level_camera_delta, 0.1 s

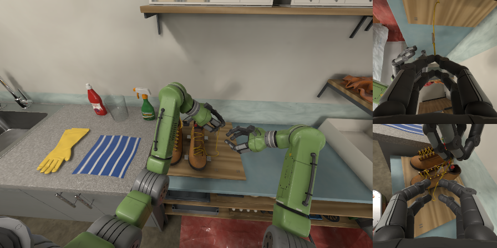R 196 464 413, -65 58 49, 31 -38 87, 14, tips 19 -15 147, 18 15 147, -18 15 147, -18 -15 147. L 143 408 452, 74 65 17, -10 -14 98, 0, tips 19 5 147, 18 -6 148, -18 -5 149, -18 6 149. Base. Camera 723, 0 67 74, 100 -1 0

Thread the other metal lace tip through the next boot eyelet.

R496503502488511509501t500501500i500500500m500500500r500500500 L500500500t500489495i500518491m500519490r500482491 B500500500
